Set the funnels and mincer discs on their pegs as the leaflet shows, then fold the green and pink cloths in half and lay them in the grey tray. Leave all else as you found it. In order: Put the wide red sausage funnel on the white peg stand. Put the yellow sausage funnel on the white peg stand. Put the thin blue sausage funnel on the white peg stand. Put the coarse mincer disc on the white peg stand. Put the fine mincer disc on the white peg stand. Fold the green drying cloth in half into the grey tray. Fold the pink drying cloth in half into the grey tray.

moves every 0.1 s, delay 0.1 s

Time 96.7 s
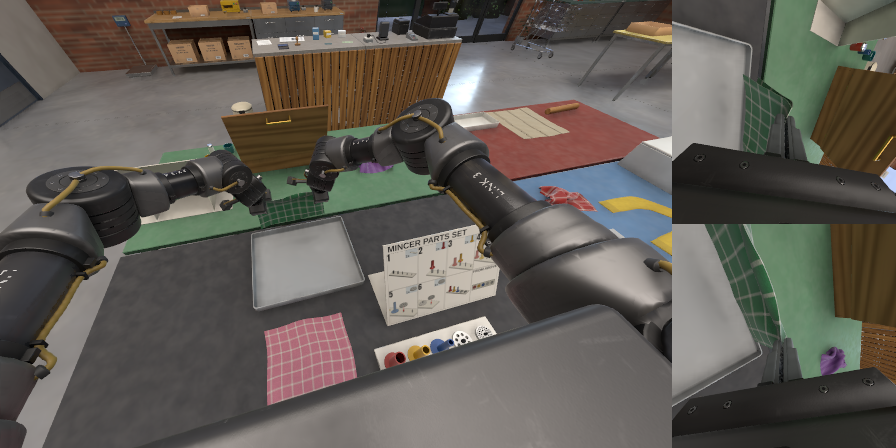C551 R482644403485580558481440578003e540556340 L434644390485580558482440578002e406564307 E486550

hold
hold
hold
hold
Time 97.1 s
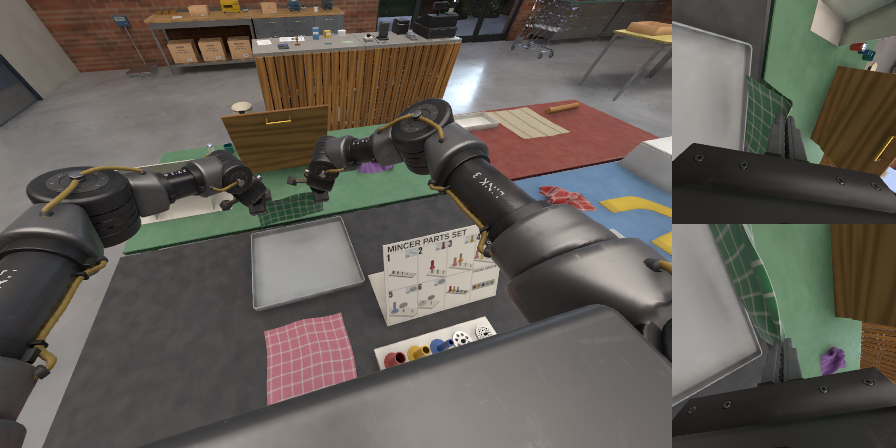C551 R482644403485580558481440578003e540556340 L434644390485580558482440578002e406564307 E486550

hold
hold
hold
hold
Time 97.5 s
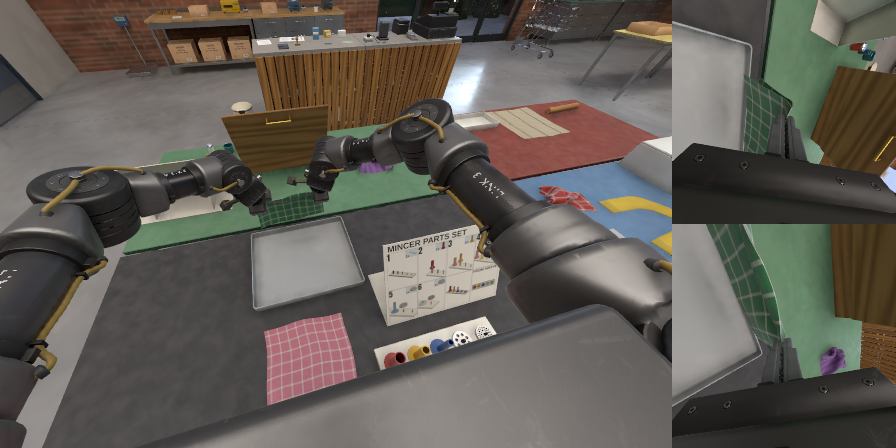C551 R482644403485580558481440578003e540556340 L433644390485580558482440578002e406564307 E486550

hold
hold
hold
hold
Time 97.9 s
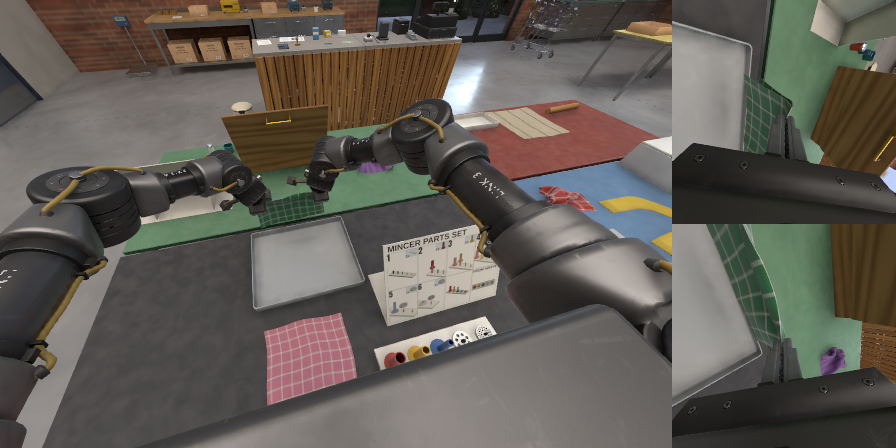C551 R482644403485580558481440578003e540556340 L434644390485580558482440578002e406564307 E486550

hold
hold
hold
hold
